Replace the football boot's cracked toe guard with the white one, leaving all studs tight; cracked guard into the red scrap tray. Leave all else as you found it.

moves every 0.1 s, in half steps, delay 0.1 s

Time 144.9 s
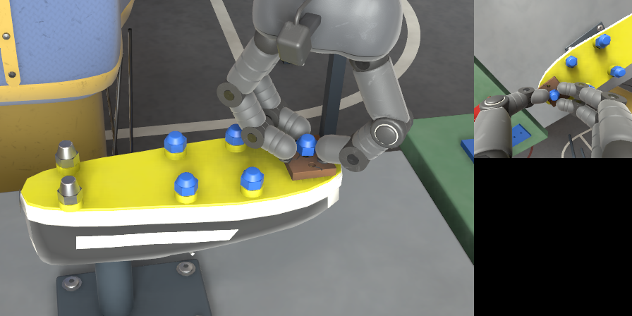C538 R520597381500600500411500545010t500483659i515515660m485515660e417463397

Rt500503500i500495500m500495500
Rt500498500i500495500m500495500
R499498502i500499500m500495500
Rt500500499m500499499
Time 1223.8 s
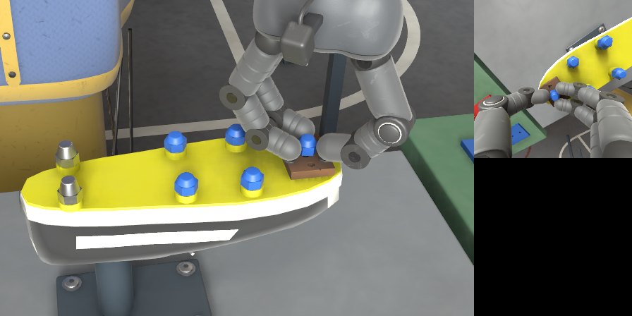C538 R521597381500600500410500543014t500480658i515517660m485517660e417464396

Ri500502500m500503500
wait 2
Rm500499500
hold
R500498503
R500498503500502500500
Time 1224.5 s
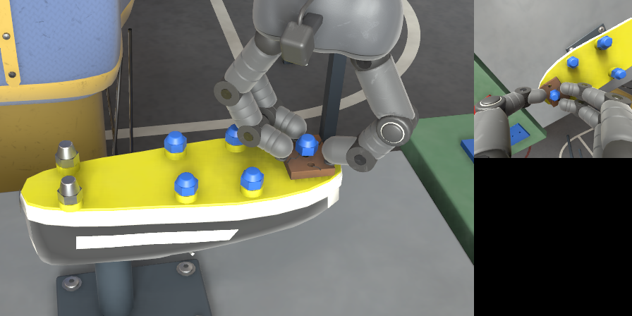C538 R521597381500600500410500543021t500477659i515521660m485520660e417464396

R500498503500504500500t500504500i500496500m500496500
R500498503500504500500t500505500i500495500m500495500
Rt500505500
Rt500504500i500495500m500495500
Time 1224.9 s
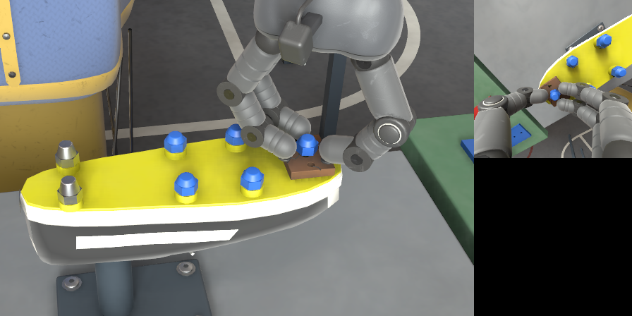C538 R521597381500600500411500545013t500481659i515517660m485517660e417464396

Rt500503500i500495500m500495500
Rt500503500i500495500m500495500
Rt500504500i500499500m500495500
R499498502t500499500i500501500m500495500
Rt500500499i500499500m500499500
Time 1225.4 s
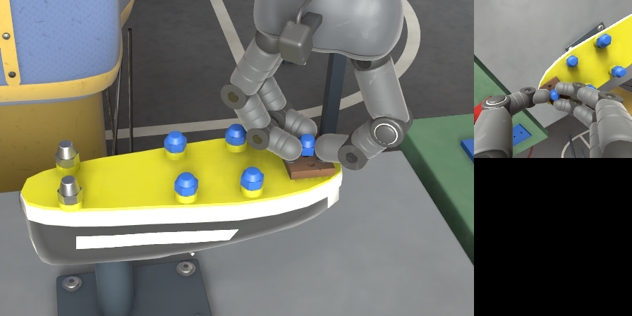C538 R521597381500600500411500545005t500485659i515513660m485511660e417464396

R499498502500498500500t500502498i500497499m500499499
R499498502500496500500t500504498i500496499m500498498
R500498503500496500500t500503499i500498499m500498499
Rt500501500i500501500m500499500
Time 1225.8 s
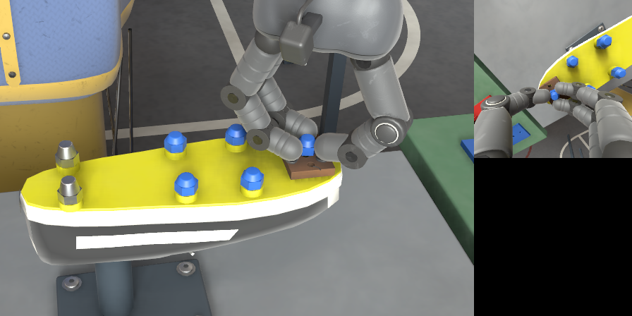C538 R521597381500600500410500543004t500485659i515512660m485511660e417464396

R499498502t500498500i500502500m500501500
Rt500497500i500503500m500502500
Rt500496500i500504500m500504500
Rt500495500i500505500m500505500
Ri500506500m500510500
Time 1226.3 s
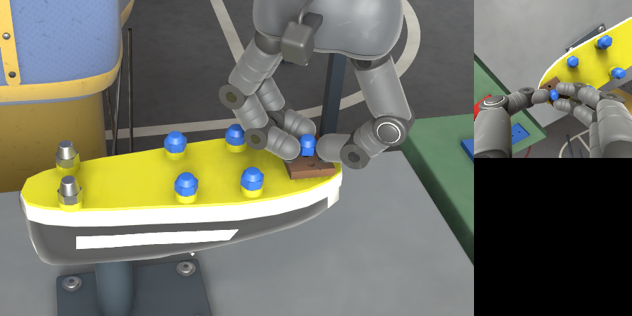C538 R521597381500600500410500543009t500482659i515515660m485513660e417464396

Ri500504500m500507500
R500498503
Rm500501500
hold
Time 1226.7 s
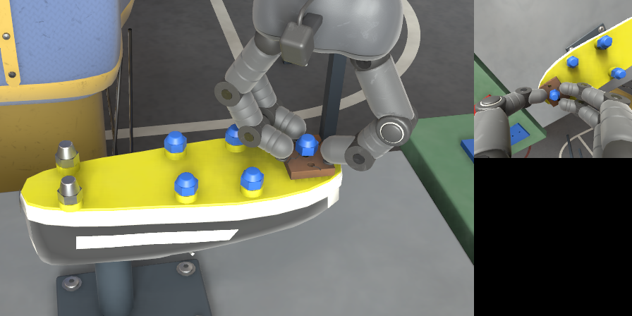C538 R521597381500600500410500543020t500478659i515520660m485521660e417464396

hold
R499498502500502500500
R499498502500506500500t500505500i500496500m500495500
Ri500495500
Rt500505500i500495500m500495500
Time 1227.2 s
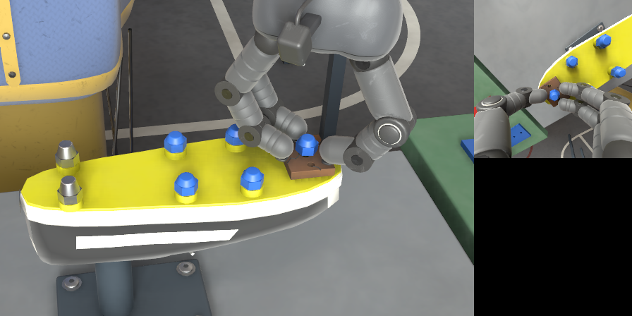C538 R520597381500600500411500545014t500481659i515518660m485518660e416464396

Rt500504500i500495500m500495500
Rt500503500i500495500m500495500
R500498503t500498500i500495500m500495500
Ri500495500m500494500
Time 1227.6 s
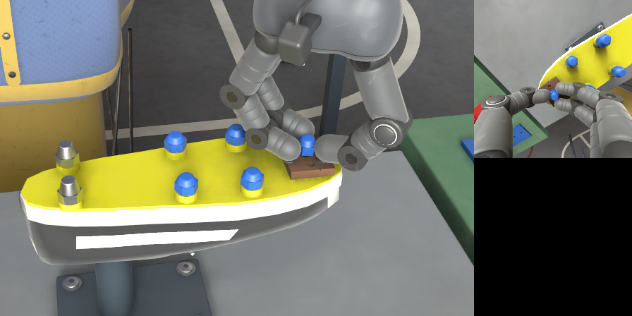C538 R521597381500600500411500545006t500484659i515513660m485513661e416464396

Ri500500499m500494500
Rt500502499i500499499m500499499
R502498501500498500500t500505498i500498498m500499498
R502498501500496500500t500506497i500496498m500498497
